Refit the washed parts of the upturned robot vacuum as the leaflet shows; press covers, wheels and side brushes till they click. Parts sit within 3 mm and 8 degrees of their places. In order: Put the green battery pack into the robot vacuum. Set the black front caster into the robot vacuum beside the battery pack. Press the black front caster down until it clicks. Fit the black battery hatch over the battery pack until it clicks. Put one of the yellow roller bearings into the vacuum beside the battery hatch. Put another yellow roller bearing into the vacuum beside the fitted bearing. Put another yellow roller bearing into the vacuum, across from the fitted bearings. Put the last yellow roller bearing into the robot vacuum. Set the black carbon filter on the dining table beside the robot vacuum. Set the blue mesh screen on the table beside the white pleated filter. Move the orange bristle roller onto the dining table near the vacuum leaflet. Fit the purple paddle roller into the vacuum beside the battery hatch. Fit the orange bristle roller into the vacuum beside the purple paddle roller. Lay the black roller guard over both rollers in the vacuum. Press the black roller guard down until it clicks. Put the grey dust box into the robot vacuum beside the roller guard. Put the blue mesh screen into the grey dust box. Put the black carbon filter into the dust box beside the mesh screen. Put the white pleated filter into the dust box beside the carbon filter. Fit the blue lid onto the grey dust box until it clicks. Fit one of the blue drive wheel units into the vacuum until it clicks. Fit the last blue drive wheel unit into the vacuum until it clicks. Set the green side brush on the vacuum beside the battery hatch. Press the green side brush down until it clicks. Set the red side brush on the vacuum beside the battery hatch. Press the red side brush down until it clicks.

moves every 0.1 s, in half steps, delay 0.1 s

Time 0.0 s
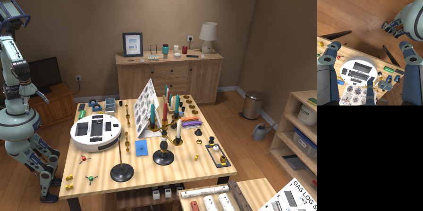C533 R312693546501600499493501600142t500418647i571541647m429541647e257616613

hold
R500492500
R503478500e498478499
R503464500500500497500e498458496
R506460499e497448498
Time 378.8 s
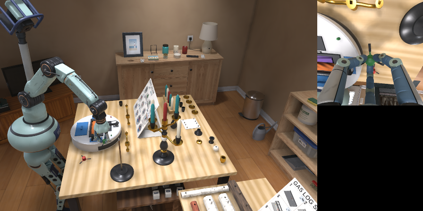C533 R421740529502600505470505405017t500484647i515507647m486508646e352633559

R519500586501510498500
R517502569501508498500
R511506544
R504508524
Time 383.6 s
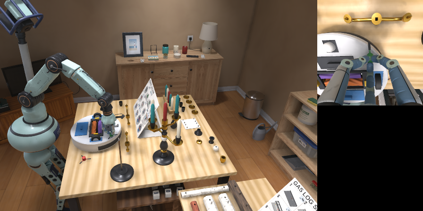C533 R425744549504600502463503407008t500489647i510506647m488506647e354633567

hold
hold
R500496500t500504499i495497498m505497498
R500474500t500501499i498499499m502499499
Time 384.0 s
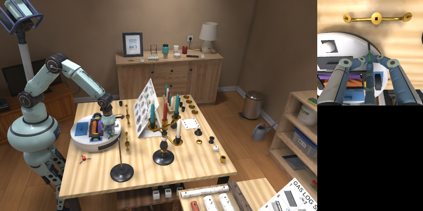C533 R425744549504600502463503407008t500489646i511505647m489506646e354633567

R500462500t500498500i501500500m498501500
R499462502t500489501i510506501m490506501
R500478500t500484501i515509501m487508501
Rt500487501m489507501
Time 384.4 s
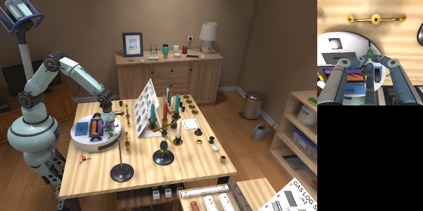C533 R425737549504600502463503407021t500481646i516508646m483509646e351630568

hold
R500500500
Rt500499500
hold
hold
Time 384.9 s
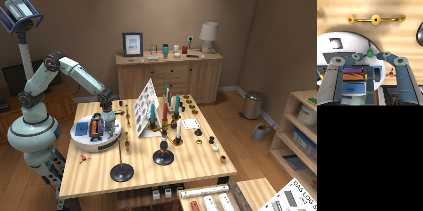C533 R425737549504600502463503407038t500473646i523513647m477513647e351630568

R484496485500494500500
R466494468500484500500
R447496448500466500500
R432498434499450502500
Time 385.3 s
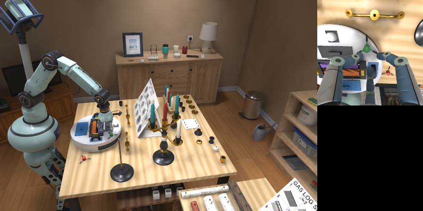C533 R418736542503600502476503403038t500473646i524513647m477513647e348627566

R428500430499440502500
R429502434499436502500
R434502438499436502500
R436504439499436502500
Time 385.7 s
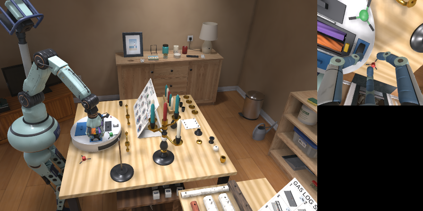C533 R403736527502600502522502402038t500473646i524513647m477513647e340623560

R439512439499436502500
R439522439499436502500
R445544447497438500500
R455564457497440500500
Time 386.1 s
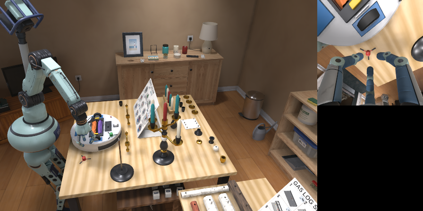C533 R390742514501600502564501423038t500473646i524513647m477513647e337623554

R473572476497450500500
R492566494497464500500
R500548500497480500500
R502528501
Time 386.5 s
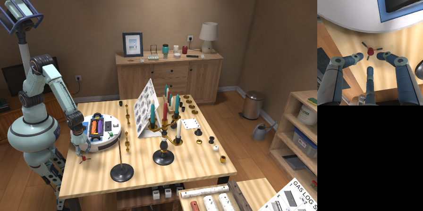C533 R387756511500600500583500445038t500473646i524513647m477513647e342629549

R500514500
hold
hold
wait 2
R501520498
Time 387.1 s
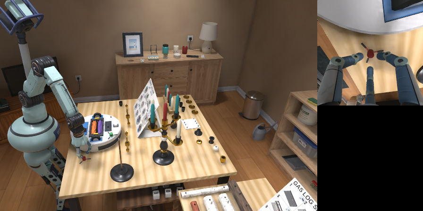C533 R387757511500600500583500445038t500473646i524513647m477513647e343630548

R501540498
R503540500502498501500
R503530500
R500516500
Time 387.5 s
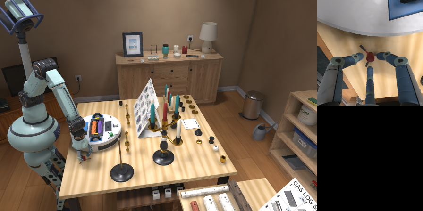C533 R387764511499600501584501445038t500473646i524513647m477513647e346634545

hold
hold
hold
Rt500510500i491496500m508495500
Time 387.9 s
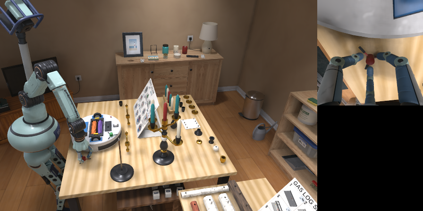C533 R387766511500600500584501445038t500473646i524513647m477513647e347635545

Rt500511500i492496501m507496501
Ri492496500m508495500
Rt500504500i495497500m505497500
Ri497498499
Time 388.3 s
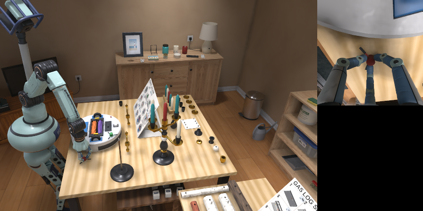C533 R387766511500600500584501445020t500483647i516509648m484509648e347635545

Rt500502500i495497499m505497499
Rt500503499i493496497m507496497
Rt500504499i491495496m509495496
Rt500505498i490494495m511495495
Rt500506498i489494494m512495494
